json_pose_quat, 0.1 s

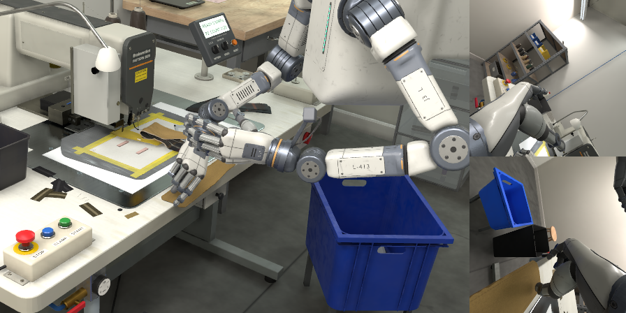R 374 -49 18, 54 7 -84, 4 99 10, 37, tips 15 11 125, 15 82 125, 6 44 75, -10 40 66, -21 39 59. L 329 95 281, 42 -90 13, -90 -43 -4, 96, tips 15 12 123, 21 -106 124, 4 -106 125, -13 -107 122, -28 -104 102. Camera 583 1324 813, -22 -87 -44, -98 20 9
{"right": {"position": [0.374, -0.049, 0.018], "rotation": [0.279, 0.032, 0.959, 0.044], "gripper": 0.037, "thumb": [0.015, 0.011, 0.125], "index": [0.015, 0.082, 0.125], "middle": [0.006, 0.044, 0.075], "ring": [-0.010, 0.040, 0.066], "little": [-0.021, 0.039, 0.059]}, "left": {"position": [0.329, 0.095, 0.281], "rotation": [0.390, 0.549, -0.364, 0.644], "gripper": 0.096, "thumb": [0.015, 0.012, 0.123], "index": [0.021, -0.106, 0.124], "middle": [0.004, -0.106, 0.125], "ring": [-0.013, -0.107, 0.122], "little": [-0.028, -0.104, 0.102]}}

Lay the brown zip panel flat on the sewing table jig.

{"right": {"position": [0.374, -0.049, 0.013], "index": [0.015, 0.082, 0.126], "middle": [0.007, 0.044, 0.074], "little": [-0.021, 0.038, 0.060]}}
